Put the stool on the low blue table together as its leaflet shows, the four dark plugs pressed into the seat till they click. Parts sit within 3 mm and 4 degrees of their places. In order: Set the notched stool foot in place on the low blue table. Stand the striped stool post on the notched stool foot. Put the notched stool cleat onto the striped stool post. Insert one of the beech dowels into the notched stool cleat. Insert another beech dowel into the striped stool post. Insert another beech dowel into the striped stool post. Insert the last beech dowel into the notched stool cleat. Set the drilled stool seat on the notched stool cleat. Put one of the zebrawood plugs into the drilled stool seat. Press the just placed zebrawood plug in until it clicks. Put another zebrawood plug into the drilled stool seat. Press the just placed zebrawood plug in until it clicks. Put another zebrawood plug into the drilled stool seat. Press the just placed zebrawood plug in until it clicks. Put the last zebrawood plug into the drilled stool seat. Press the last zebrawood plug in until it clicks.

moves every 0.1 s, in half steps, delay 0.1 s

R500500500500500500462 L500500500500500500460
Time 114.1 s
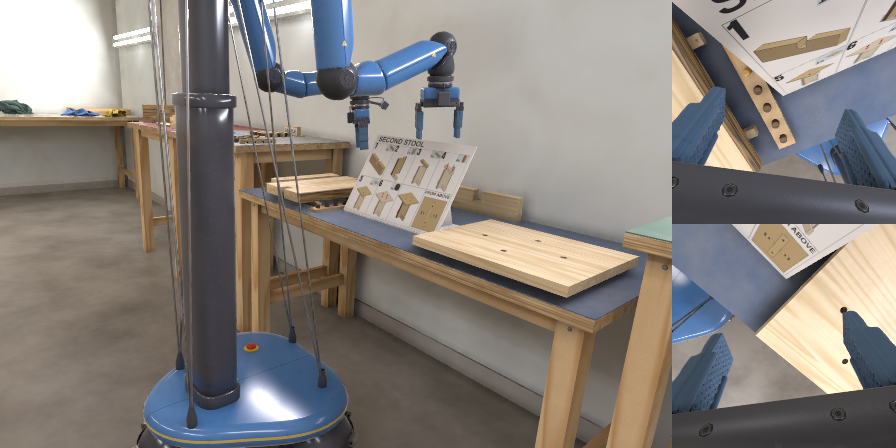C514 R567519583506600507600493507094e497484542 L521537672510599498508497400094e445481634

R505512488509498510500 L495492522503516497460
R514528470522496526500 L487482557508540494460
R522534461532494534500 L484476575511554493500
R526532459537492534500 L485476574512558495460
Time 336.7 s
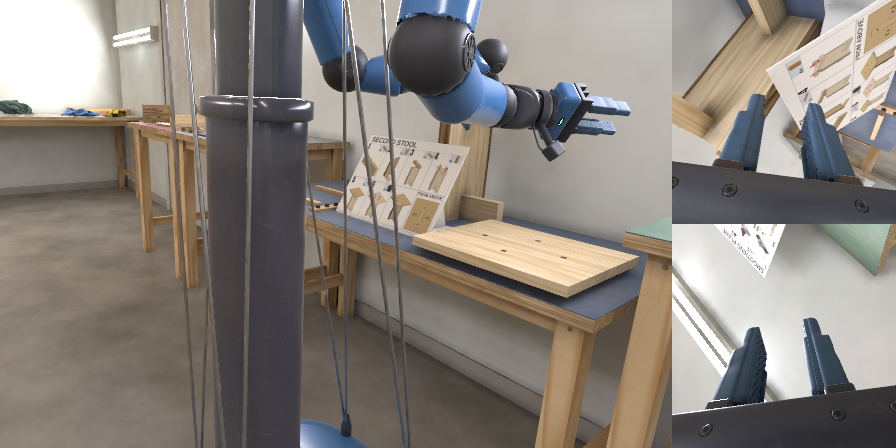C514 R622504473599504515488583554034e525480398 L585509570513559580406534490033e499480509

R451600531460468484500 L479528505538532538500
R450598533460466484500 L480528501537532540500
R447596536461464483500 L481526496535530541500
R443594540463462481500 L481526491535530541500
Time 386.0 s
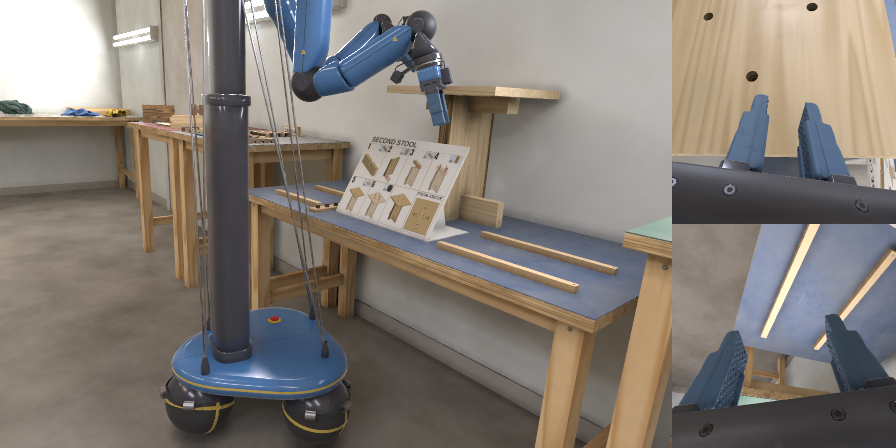C514 R562508550528595487534503594067e478486584 L563471690557565449420528447028e470479692

L433582559506490496500
L442592550504488500500
L450602538503488504500
L455608527500488504500
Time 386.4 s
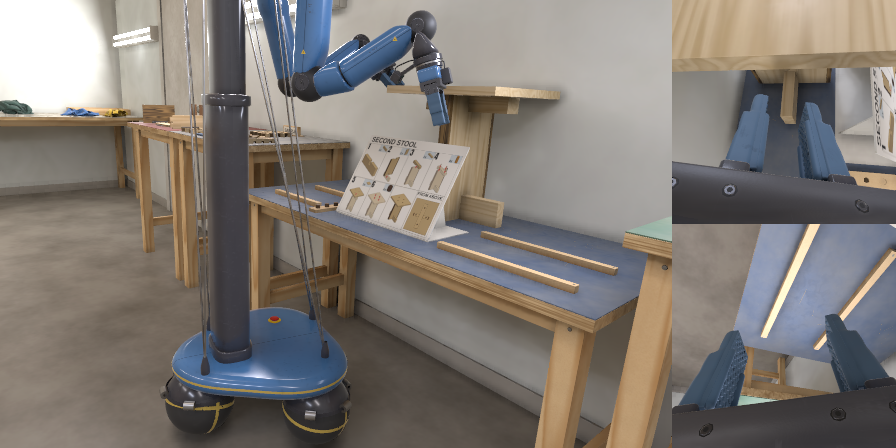C514 R562508549528595487534503594067e478486584 L550491701561566456425531442028e453485687

L456610516499488506500
L455612505498488508500
L454612493497490510500
L452610485496492509500
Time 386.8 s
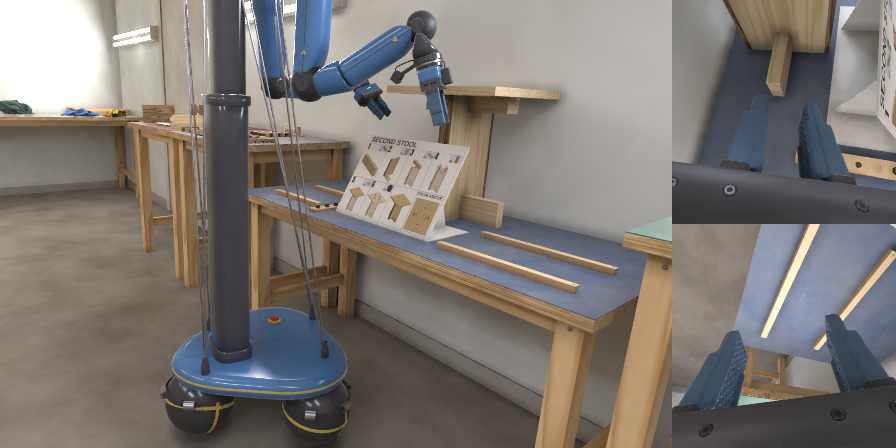C514 R562508549528595487534503594067e478486584 L540516702561568460428525435028e440486679

L447606476496494509500
L444602468496496512500
L443598463496496512500
L439594457495498511500
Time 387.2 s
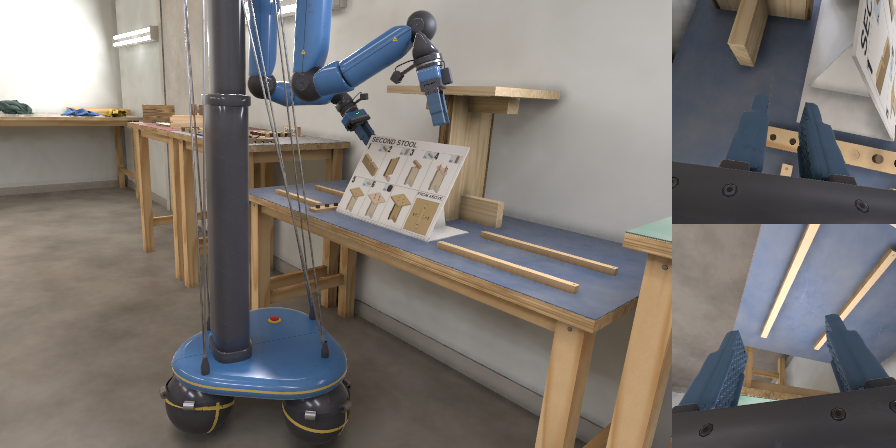C514 R562508549528595487534503594067e478486584 L528539695557572459429517432028e431486672

L435590450494500513500
L433586447494500513500
L430580443495500511500
L426574441495500511500
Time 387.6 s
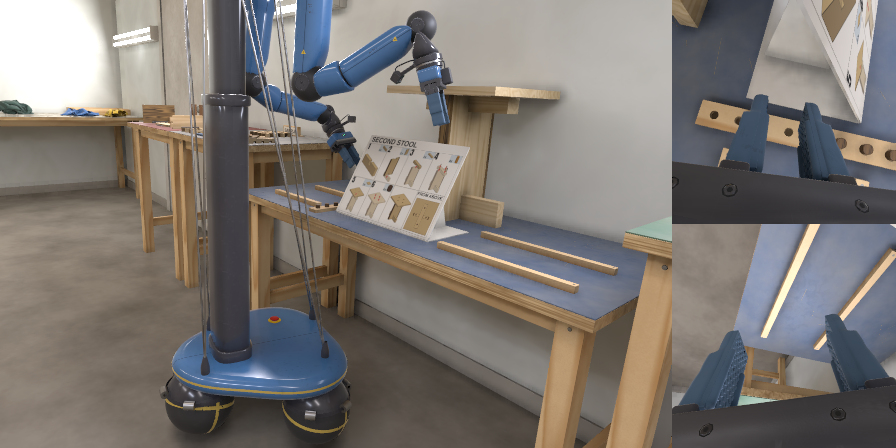C514 R562508549528595487534503594067e478486584 L513558683550574456428508431028e423485667

L430570443495500511500
L441566448493502510500
L468564460
L496560476498500504500
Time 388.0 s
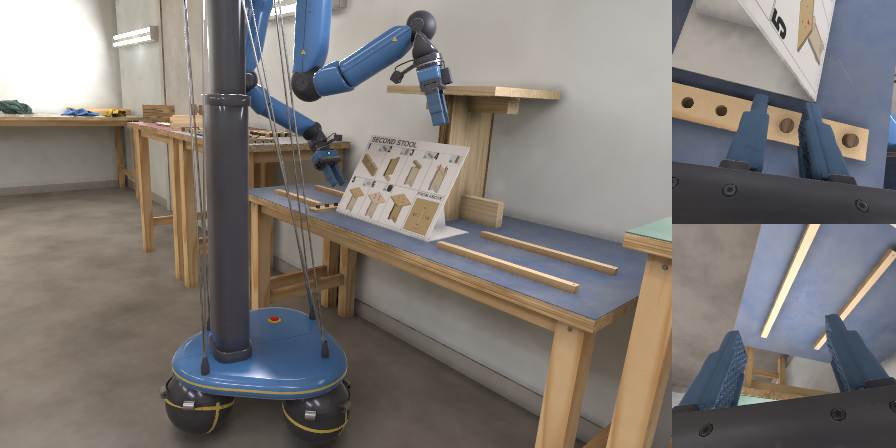C514 R562508549528595487534503594067e478486584 L501574672545575452427500431028e419484665

L506546487
L504530497
L500516500
L500504500
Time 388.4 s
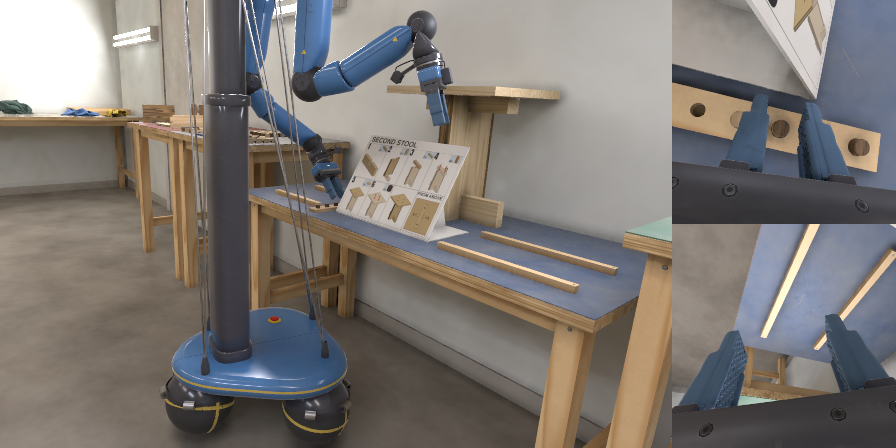C514 R562508550528595487534503594067e478486584 L502581670545576452427499431028e423485669

hold
hold
L498512499
L498524499500498500472
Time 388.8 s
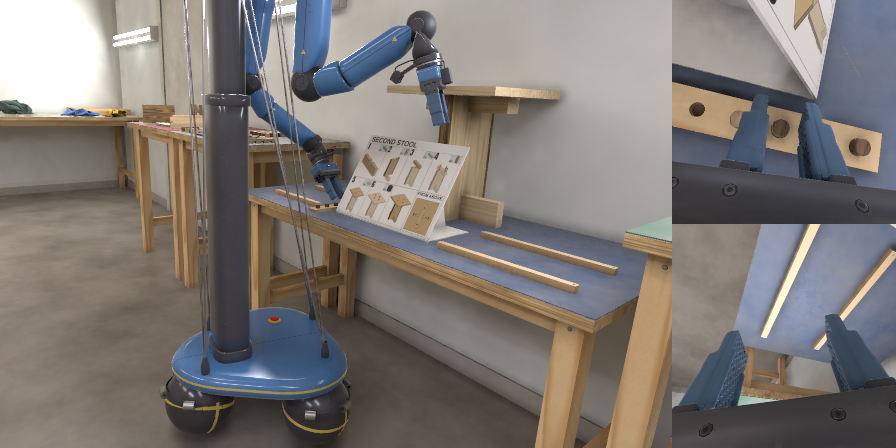C514 R562508549528595487534503594067e478486584 L501582670545576452427499431028e423485669

L500518500
R500500500
hold
hold
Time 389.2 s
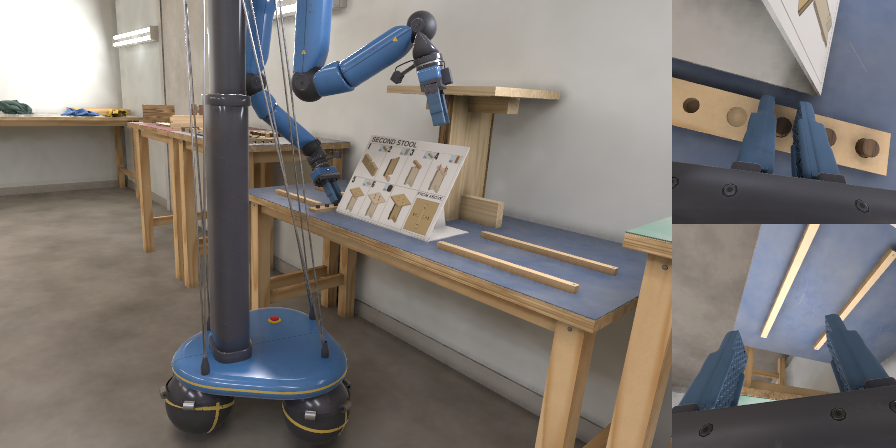C514 R562508549528595487534503594067e478486584 L501585670545576452428499431015e425485670

hold
L500496500
L500482500
L498464499
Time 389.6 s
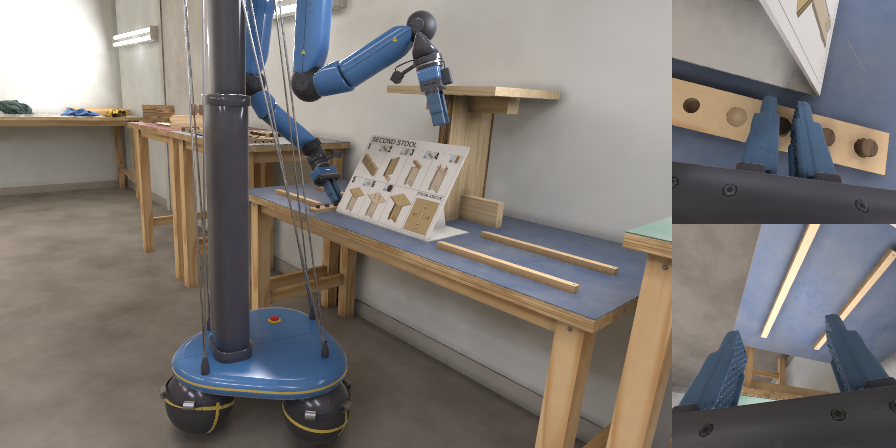C514 R562508549528595487534503594067e478486584 L501583670545576453428499431014e423485669

L494450504
L495442511
L508432524499500497500
L524422537501498494500
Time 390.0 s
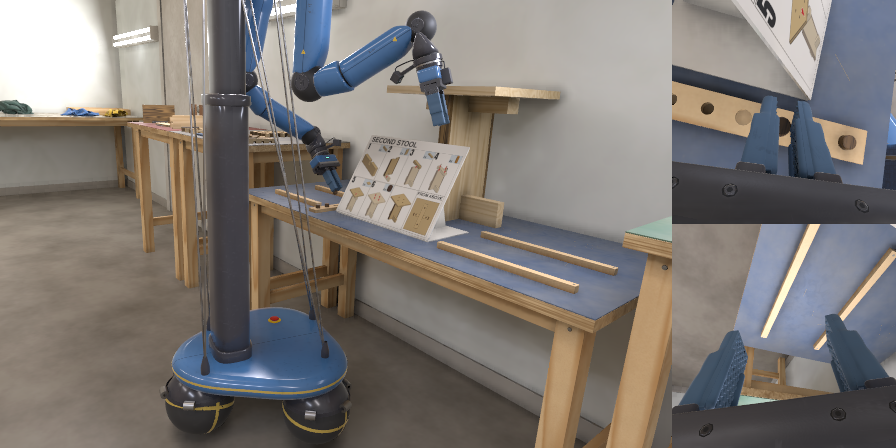C514 R562508549528595487534503594067e478486584 L501570673546575453428500431014e418483664

L542418545502498492500
L557416548502498492500
L562414551503498490500
L558412551503498490500
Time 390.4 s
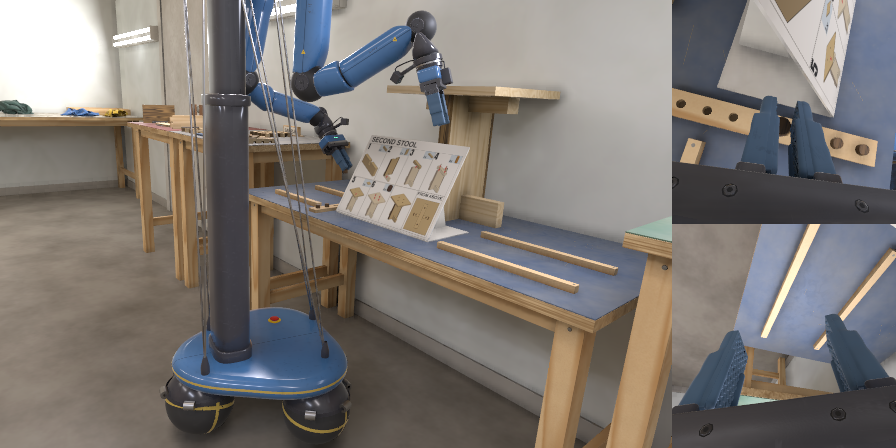C514 R562508549528595487534503594067e478486584 L512551684551573455429506429014e421484665

L554408549502498492500
L553408546501498494500
L554408544501500494500
L552406544501500494500
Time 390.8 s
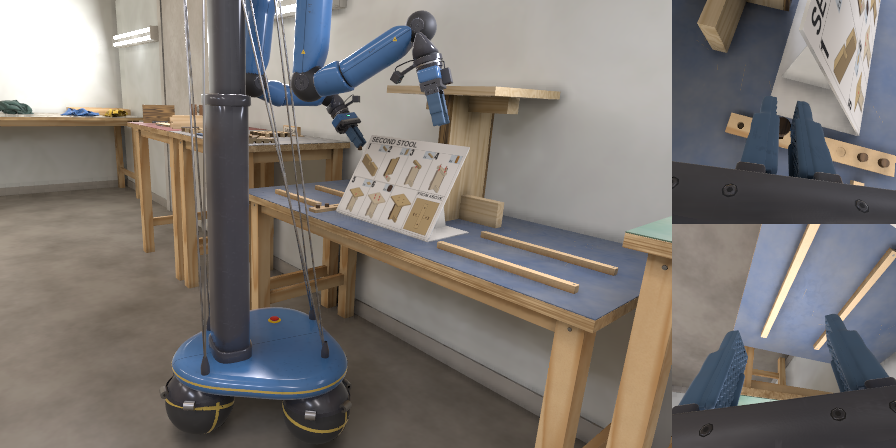C514 R562508549528595487534503594067e478486584 L524531694556571457431511429014e429486670

L553404542503500495500
L555404538
L555406534501500498500
L557406530501500498500
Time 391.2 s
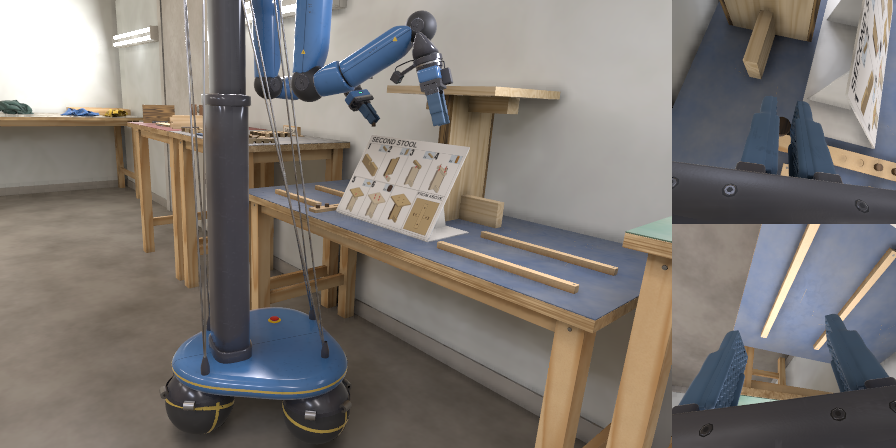C514 R562508549528595487534503594067e478486584 L536509703557570458431514429014e441486680

L561408526
L565408521500500500500
L571412515499498502500
L576416508
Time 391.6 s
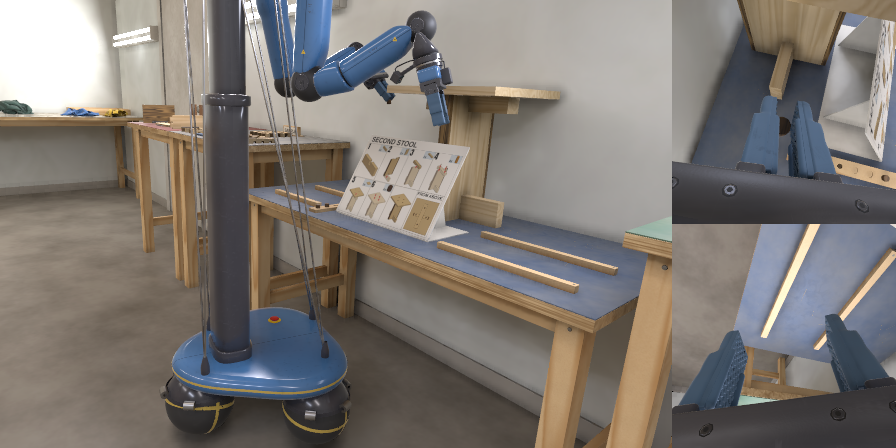C514 R562508549528595487534503594067e478486584 L551489708557571458431513428014e458483691

L580422500499498502500
L585426491498496504500
L591434482496496504500
L593440474494496504500
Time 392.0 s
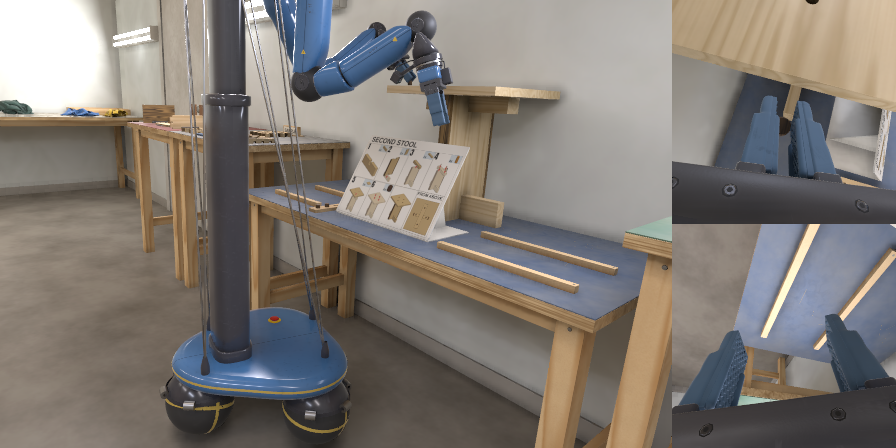C514 R562508549528595487534503594067e478486584 L570473706556571458432510427014e478474699

L595450466496494504500
L596460458496494504500
L594472448496494504500
L594482441496492505500
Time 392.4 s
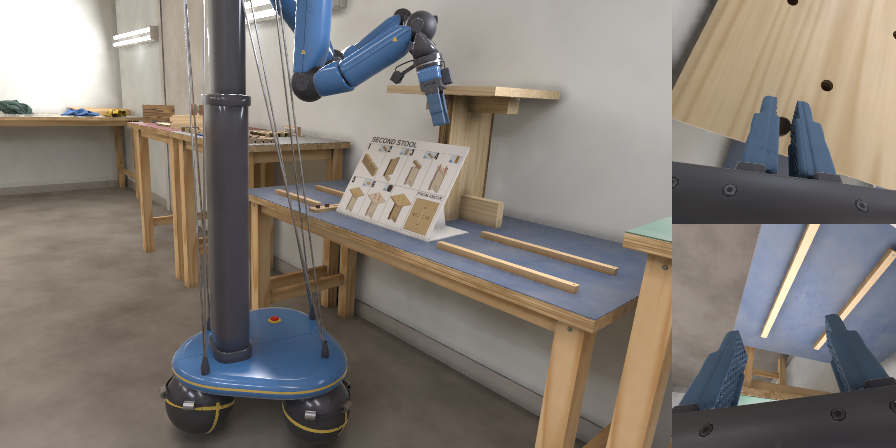C514 R562508549528595487534503594067e478486584 L591464697554572457435504424014e495463699

L591496433497492505500
L585510428499492506500
L577524424500492504500
L567534428503494504500
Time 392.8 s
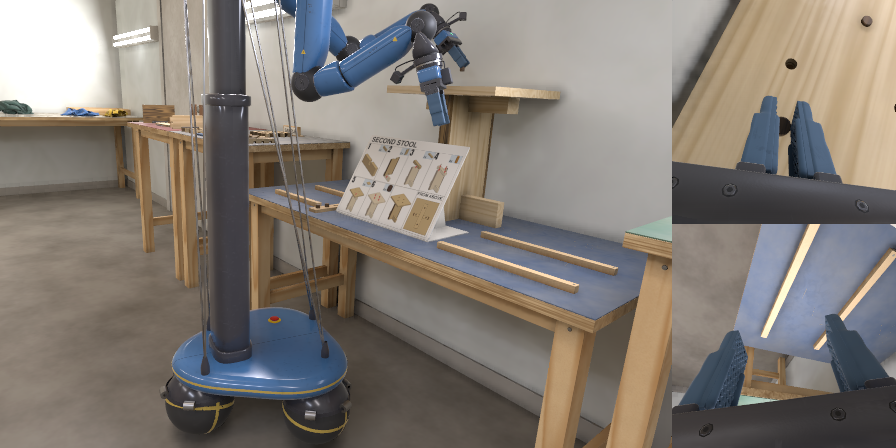C514 R562508549528595487534503594067e478486584 L611465682553574459439499420014e507453691

L551540447
L530540470502498501500
L512536488500498500500
L503530499
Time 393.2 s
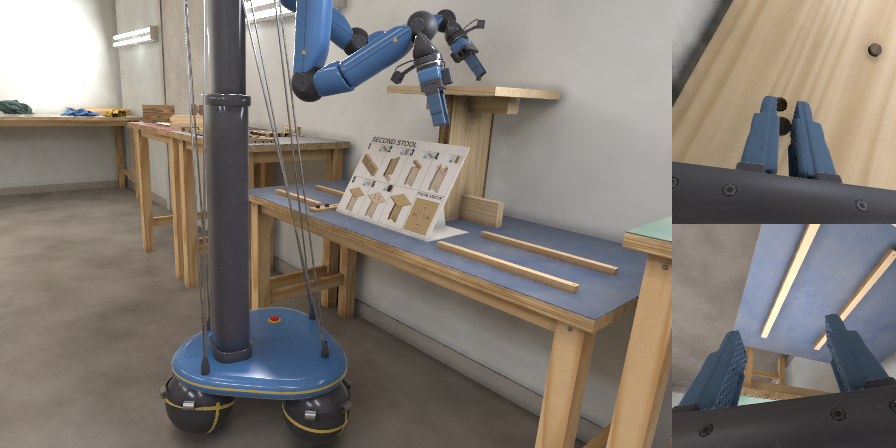C514 R562508549528595487534503594067e478486584 L619473673552576461441499419014e511449687

L499518502
hold
hold
hold
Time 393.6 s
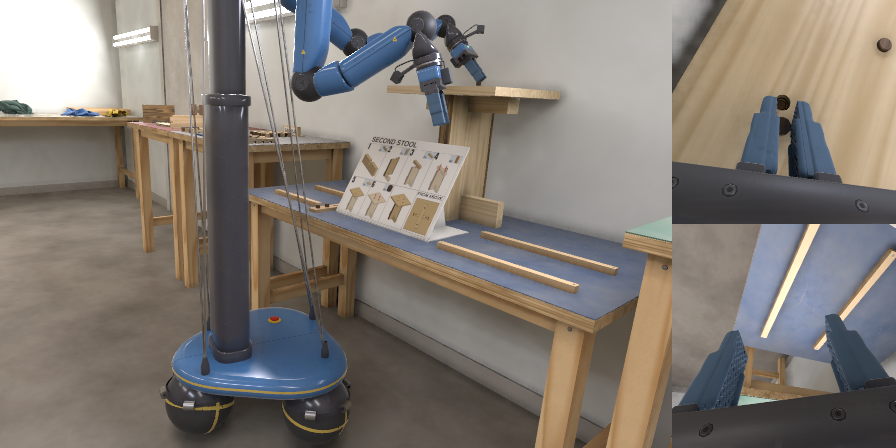C514 R562508550528595487534503594067e478486584 L619476674553575461441499419014e510449687

L502500496
L504500496
L507500495
L508500493
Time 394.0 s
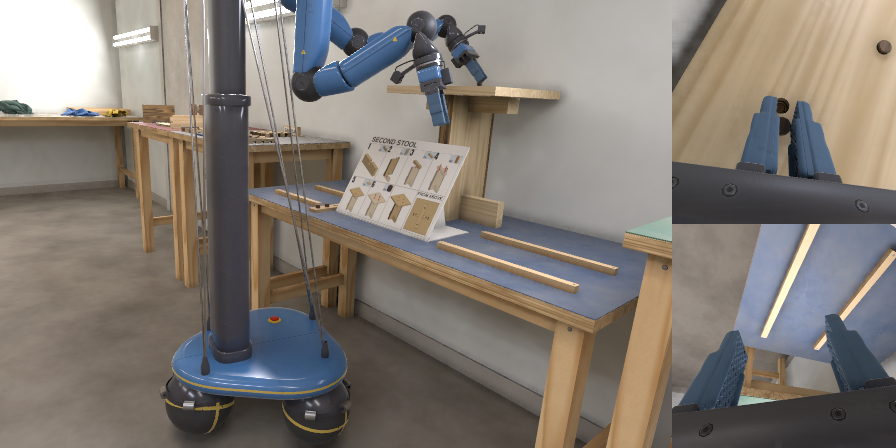C514 R562508549528595487534503594067e478486584 L620476673553575461441499419014e511448686

L508500493
L510500494
L510502494
L508500493501500498500
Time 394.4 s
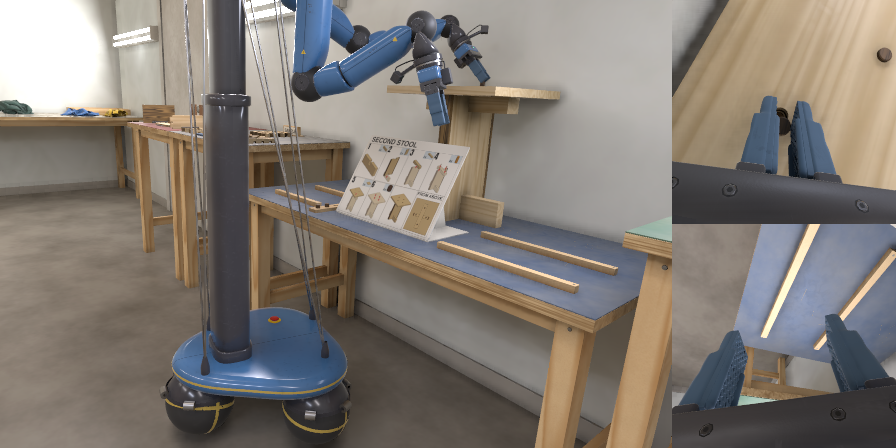C514 R562508549528595487534503594067e478486584 L622476671553575461441499419014e513446685

L507502495
L507504495
L508504493
L505506494
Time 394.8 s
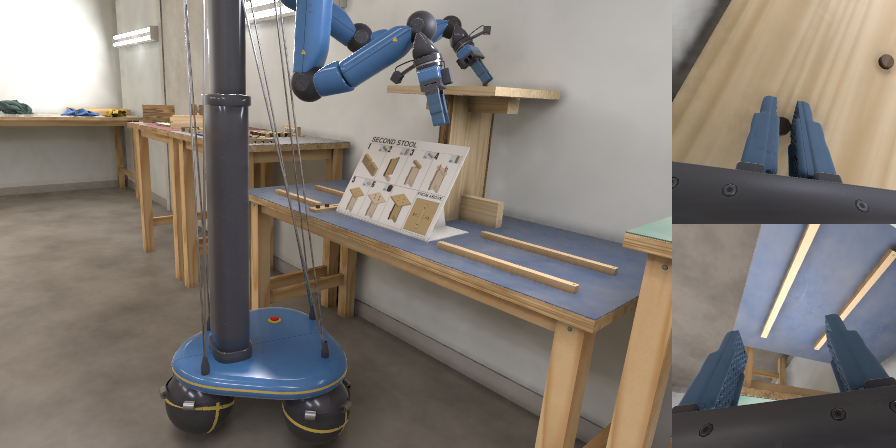C514 R562508549528595487534503594067e478486584 L623477670553575461441500419014e513445685

L504506497
L500508500
L497510501
L497512501
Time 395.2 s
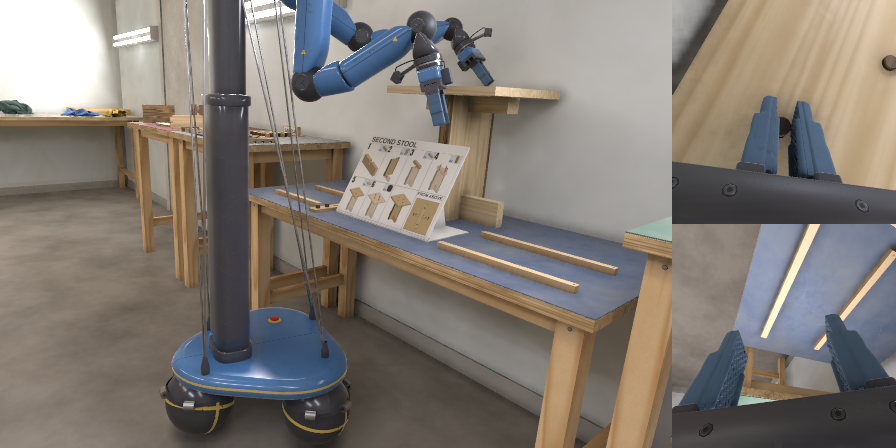C514 R562508549528595487534503594067e478486584 L624478669553575461441500419014e514445685

L500514500
L500520500
L500524500
L500528500
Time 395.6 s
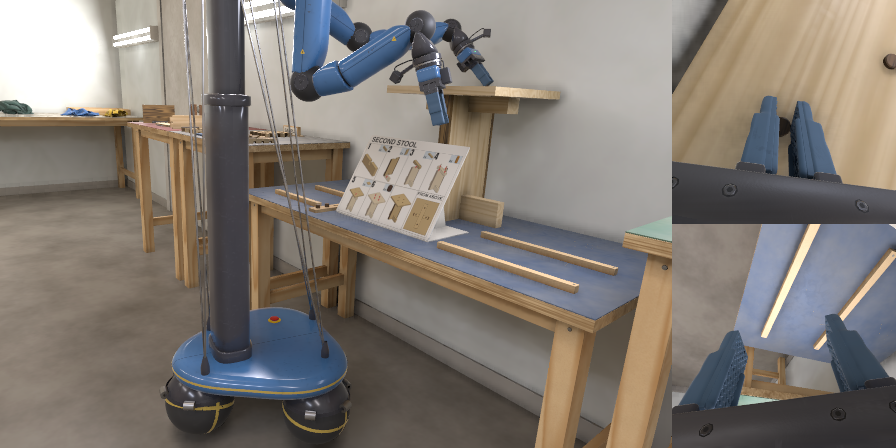C514 R562508549528595487534503594067e478486584 L624479670554575461441501419014e514445685

L501526498
L501532498
L501532498
L500534500
